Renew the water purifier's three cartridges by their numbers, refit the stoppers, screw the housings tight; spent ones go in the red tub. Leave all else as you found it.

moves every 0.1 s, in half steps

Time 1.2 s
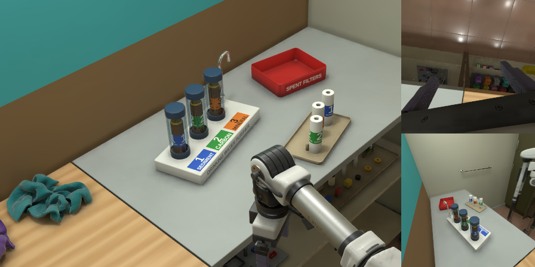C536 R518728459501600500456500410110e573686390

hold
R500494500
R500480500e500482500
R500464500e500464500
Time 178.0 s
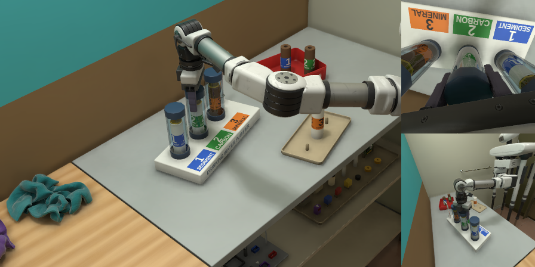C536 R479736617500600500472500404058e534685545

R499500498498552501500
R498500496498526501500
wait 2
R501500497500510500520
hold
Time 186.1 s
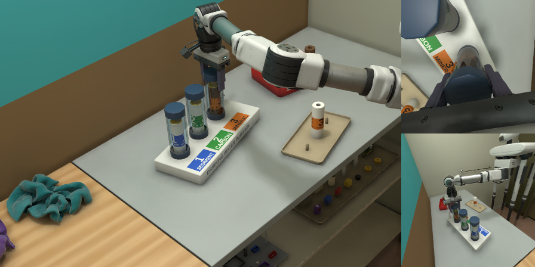C536 R493734639500600499426501567058e535674560

R502498504503392501500
R502498504503390501500
R502498504503390501500
R502498504503414501500e503494496
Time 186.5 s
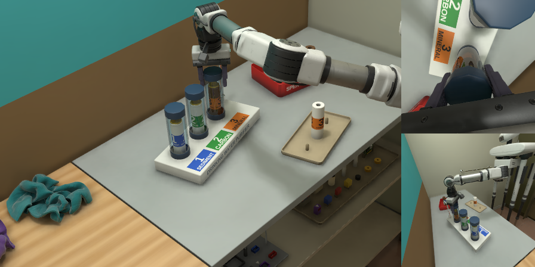C536 R493734639501600499400501495058e536671560

R502500504503456501500
hold
hold
R500500500500500500500
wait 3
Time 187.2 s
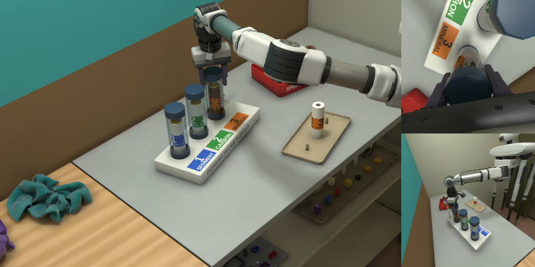C536 R493734639501600499401501484058e536671560

R500500500500500500500
hold
hold
hold
R500500500500500500512
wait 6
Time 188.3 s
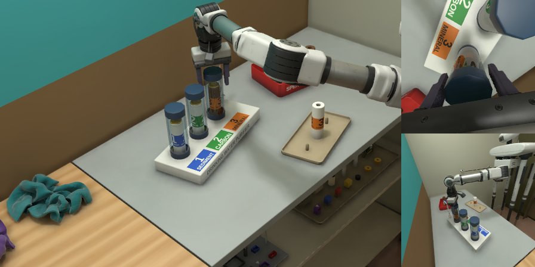C536 R493734639501600499401501484070e536671560

R500500500501530502500
R501500502501576502500
R501500502501604502500
R499500503500612500500
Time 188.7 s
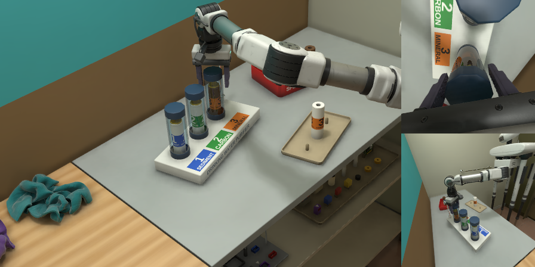C536 R493734639500600500404500528070e536673559

R500500500498614501500
R500500500499614503500
R499500498499614503500
R500498500500614500500
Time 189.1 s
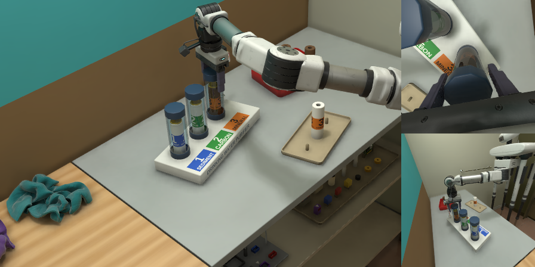C536 R493734639499600500456500590070e535676559

R500500500500614500500
R500502500500614500500
R500500500498614501500
R500500500498614501500
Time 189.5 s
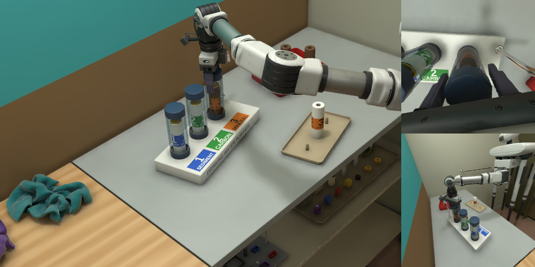C536 R493734639500600500537500593070e535678559

R501500502501614502500
R500500500501614502500
R500500500498614501500
R500500500498614501500
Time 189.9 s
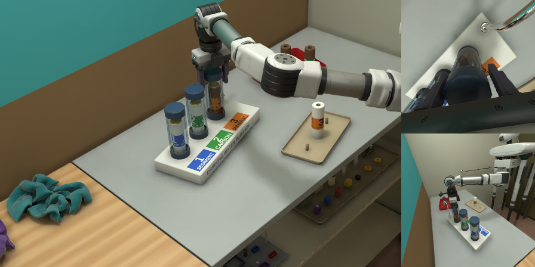C536 R493734639500600500594500535070e534680558

R500500500500614500500
R500500500500614500500
R500500500498614501500
R500500500498614501500
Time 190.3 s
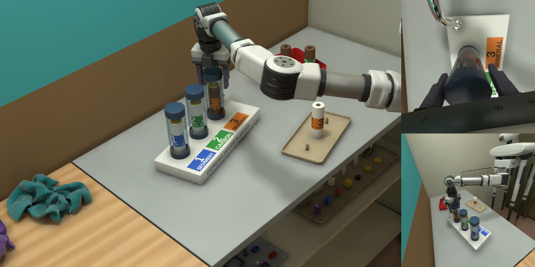C536 R493734639500600500589500455070e534682558

R500500500498614501500
R500500500500614500500
R500500500500614500500
R500500500500614500500
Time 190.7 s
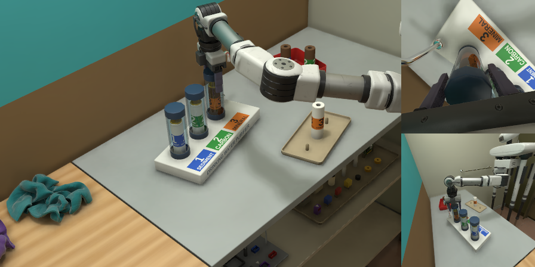C536 R493734639500600500527500404070e534683558

R500500500501614502500
R500502500499614503500
R499500498498614501500
R500500500498614501500
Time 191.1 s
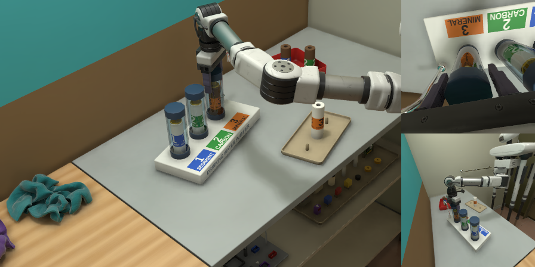C536 R493734639500600500447500415070e533685558

R500500500500586500500
R500500500500540500500
hold
hold
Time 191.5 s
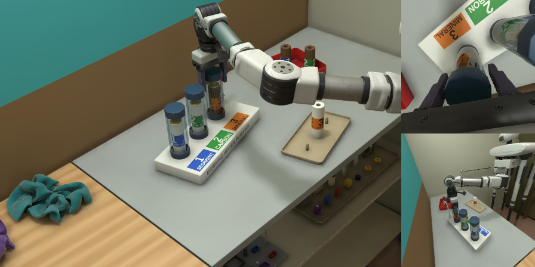C536 R493734639500600500419500442070e533685558

R500500500500500500460
R500500500500500500460
R500500500500500500460
hold
R500500500500500500460
R500500500500500500460
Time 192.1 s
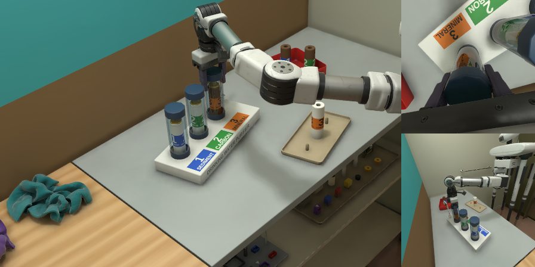C536 R493734639500600500419500442058e533685558

R500500500500490500490
R500500500500450500490
R500500500500408500490
R500500500500388500500
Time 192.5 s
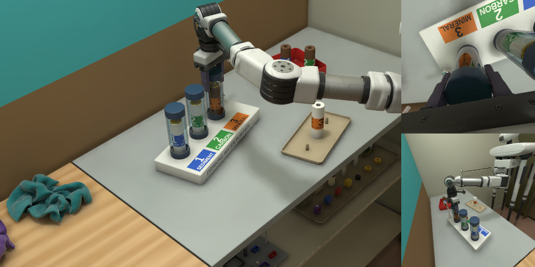C536 R493734639500600500443500418058e533685558

R500500500502386499500
R500500500502386499500
R500500500502386499500
R501500502502386499500
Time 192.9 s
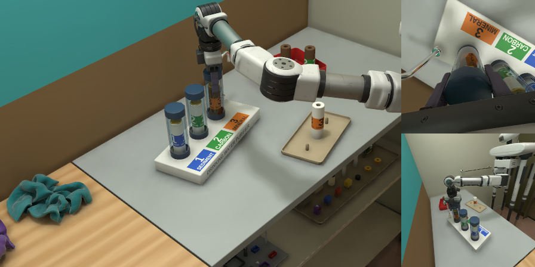C536 R493734639500600499512499401058e534683559

R501500502502386499500
R501500502502386499500e501502497
R500500500504386498500
R500500500504386500500
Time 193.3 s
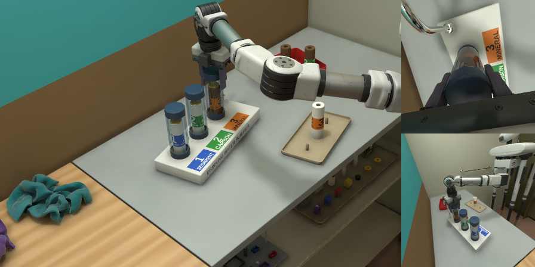C536 R493734639500600499587499451058e534682559

R500500500503386501500
R501500502503386501500
R501498502503386501500
R501500502503386501500
